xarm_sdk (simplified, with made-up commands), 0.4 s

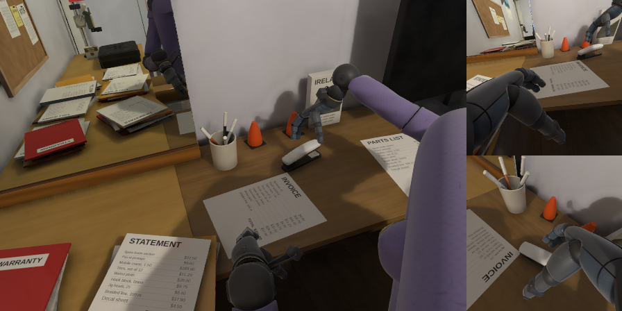R 472 -518 107, -9 51 -85, 84 -42 -34, 83, tips 17 -11 104, 26 92 106, 7 92 106. L 432 -100 84, -23 -49 -84, -88 48 -4, 83, tips 17 11 104, 26 -92 107, 7 -92 107. Camera 269 265 668, 41 -68 -61, -88 -46 -8
right.set_servo_cartesian([472.4, -517.5, 106.6, -158.2, -23.1, 54.7])
right.set_gripper_position(850)
right.move_thumb(16.8, -11.2, 104.0)
right.move_index(26.3, 92.0, 106.4)
right.move_middle(7.2, 92.0, 106.4)
left.set_servo_cartesian([431.9, -99.9, 84.1, -177.3, -32.3, -119.9])
left.set_gripper_position(850)
left.move_thumb(16.8, 10.8, 104.2)
left.move_index(26.3, -91.8, 106.6)
left.move_middle(7.2, -91.8, 106.6)

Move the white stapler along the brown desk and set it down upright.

right.set_servo_cartesian([460.0, -517.2, 102.7, -170.8, -34.0, 56.5])
right.move_thumb(16.8, -11.6, 104.5)
right.move_index(26.3, 92.8, 105.8)
right.move_middle(7.2, 92.8, 105.8)
left.set_servo_cartesian([432.0, -100.1, 84.0, -177.3, -32.3, -119.9])
